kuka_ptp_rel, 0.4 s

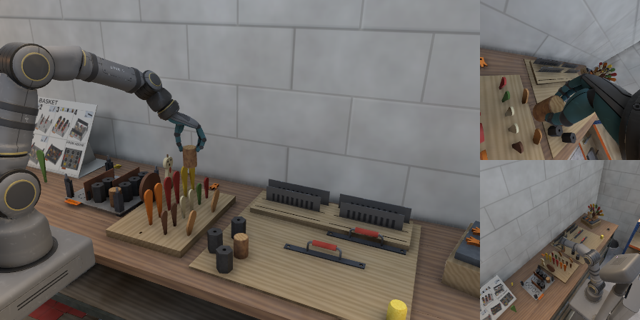R joints 8 13 -6 100 -35 44 64, 508 -173 258, 0 -1 -100, 55 -84 1, 34, tips 12 14 105, 17 60 105, 3 61 106. Torso joints 583. Base. Camera -409 -761 657, 84 39 -38, 42 -91 1

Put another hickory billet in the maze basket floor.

PTP_REL {A1 -8.92, A2 1.98, A3 4.30, A4 -0.63, A5 -3.93, A6 3.43, A7 8.42}
GRIP(19.2)
